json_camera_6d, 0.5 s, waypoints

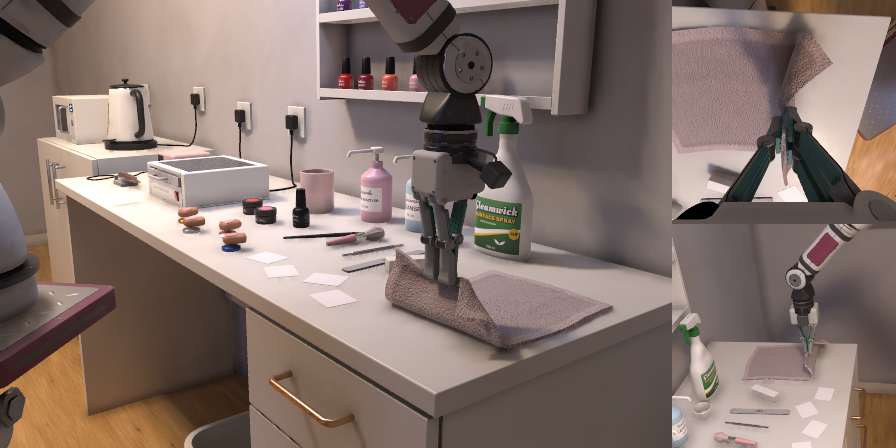R 136 54 816, 0 97 23, -80 13 -59, 4. Camera 1073, 0 -97 -23
{"arm": {"position": [0.136, 0.054, 0.816], "rotation": [0.604, 0.185, -0.776, -0.797, 0.134, -0.589], "gripper": 0.004}}

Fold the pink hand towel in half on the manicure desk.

{"arm": {"position": [0.213, 0.043, 0.877], "rotation": [0.604, 0.185, -0.775, -0.797, 0.136, -0.588], "gripper": 0.005}}
